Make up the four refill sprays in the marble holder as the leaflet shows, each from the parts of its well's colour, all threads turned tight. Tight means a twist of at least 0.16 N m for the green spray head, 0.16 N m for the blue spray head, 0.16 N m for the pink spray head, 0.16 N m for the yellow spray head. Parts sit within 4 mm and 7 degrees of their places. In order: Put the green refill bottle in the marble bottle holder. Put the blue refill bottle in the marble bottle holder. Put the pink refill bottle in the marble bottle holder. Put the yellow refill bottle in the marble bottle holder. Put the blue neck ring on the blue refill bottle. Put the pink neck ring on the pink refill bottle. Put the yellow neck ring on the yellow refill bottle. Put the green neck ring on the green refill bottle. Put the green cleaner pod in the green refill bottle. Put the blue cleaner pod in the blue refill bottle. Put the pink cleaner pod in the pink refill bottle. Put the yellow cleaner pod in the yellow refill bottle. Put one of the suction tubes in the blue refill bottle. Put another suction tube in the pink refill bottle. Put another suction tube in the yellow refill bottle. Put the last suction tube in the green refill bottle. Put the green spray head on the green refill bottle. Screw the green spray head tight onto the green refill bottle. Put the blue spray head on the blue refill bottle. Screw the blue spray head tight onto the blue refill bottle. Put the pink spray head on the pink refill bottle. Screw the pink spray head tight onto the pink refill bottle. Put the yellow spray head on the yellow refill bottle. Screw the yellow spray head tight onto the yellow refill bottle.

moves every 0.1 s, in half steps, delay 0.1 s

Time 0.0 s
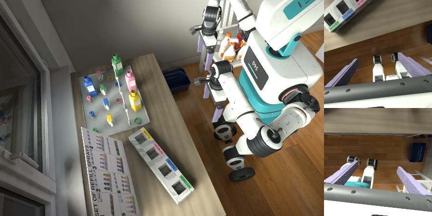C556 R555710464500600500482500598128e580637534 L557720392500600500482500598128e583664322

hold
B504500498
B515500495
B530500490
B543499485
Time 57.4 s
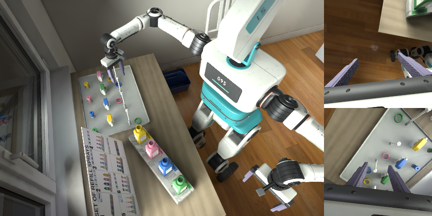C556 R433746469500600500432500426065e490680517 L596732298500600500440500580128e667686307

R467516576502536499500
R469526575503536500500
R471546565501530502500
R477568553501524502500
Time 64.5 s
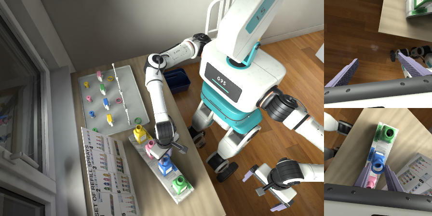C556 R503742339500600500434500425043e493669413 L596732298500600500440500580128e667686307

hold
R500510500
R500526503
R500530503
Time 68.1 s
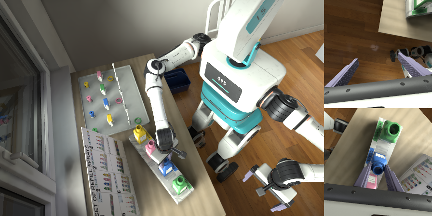C556 R502755339500600500434500425046e492675413 L596732298500600500440500580128e667686307

hold
R500496500
R500472500
R497448505
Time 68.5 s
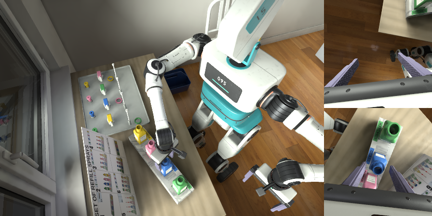C556 R502754339500600500434500425076e492674413 L596732298500600500440500580128e667686307

R481446534500502500500
R464456563500506500500
R452474584500508500500
R450490593502506499500
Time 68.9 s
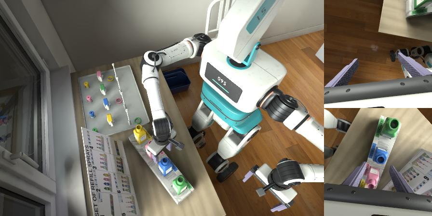C556 R498744346499600500432499427076e487668420 L596732298500600500440500580128e667686307

R447500596502506499500
R447502596502508499500
R447500596502508499500
R447500596503506500500
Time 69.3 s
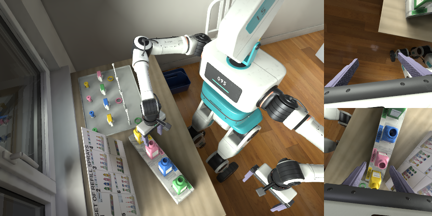C556 R487743367500600499428499430076e477666441 L596732298500600500440500580128e667686307

R447500596503506500500
R447500596502508499500
R445500597502508499500
R447500596503508500500e503504591
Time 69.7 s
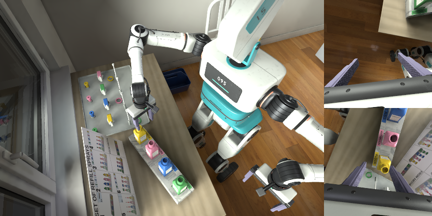C556 R475742388500600499425499434076e473667463 L596732298500600500440500580128e667686307

R448500595503506500500e509504589
R447498593500506500500e513510588
R447500596500508500500
R445500597503508500500
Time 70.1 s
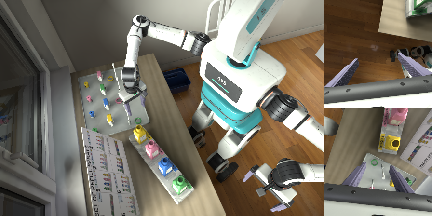C556 R464742409500600499421500438076e475669484 L596732298500600500440500580128e667686307

R447500596503506500500
R447498593503506500500
R446498594501508502500
R446500594500508500500
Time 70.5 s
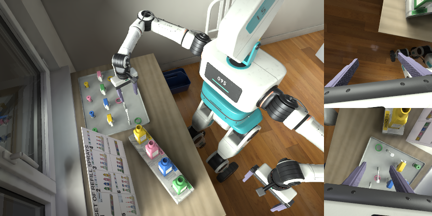C556 R452742431500600500418500443076e480673501 L596732298500600500440500580128e667686307

R447500596500508500500
R448500595503508500500
R447498593501506502500
R449500592501506502500
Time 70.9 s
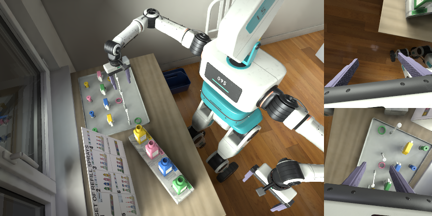C556 R441742452500600500415500448076e486678512 L596732298500600500440500580128e667686307

R456500578501506502500
R466500559503506500500
R480500532
hold
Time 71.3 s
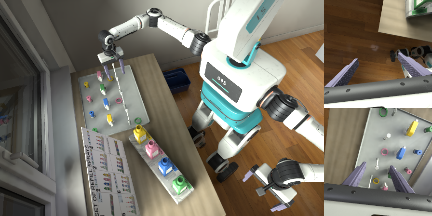C556 R431742469500600500412500452076e490680516 L596732298500600500440500580128e667686307

R500500500
hold
B500500501
B500500510
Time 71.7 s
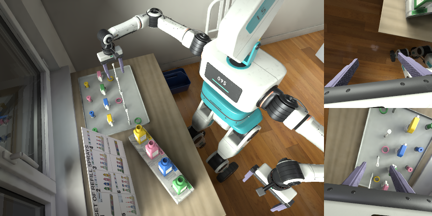C556 R431742471500600500412500452076e490680516 L596732298500600500440500580128e667686307

B500500524
R500498497 L502500499 B500500531
B500500526
hold
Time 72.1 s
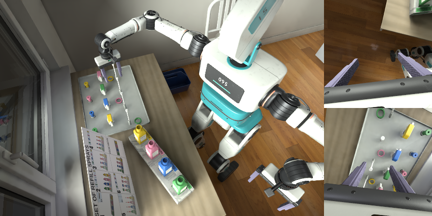C556 R428742461500600501415500447076e484680510 L603732298500600500435500576128e674686311

hold
hold
hold
R500500500
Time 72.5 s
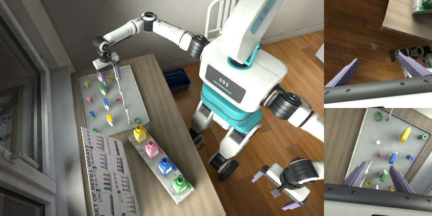C556 R427742457500600501416500445076e483680508 L606732298500600500434500575128e676686313

hold
hold
R500526500500500500482
R500554500
R500576500
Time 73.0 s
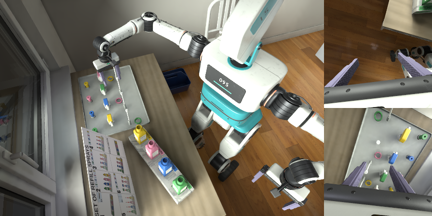C556 R427744457500600500416500445076e483680508 L606732298500600500434500575128e676686313

R500586500
R500592500
R500592500
R500588500
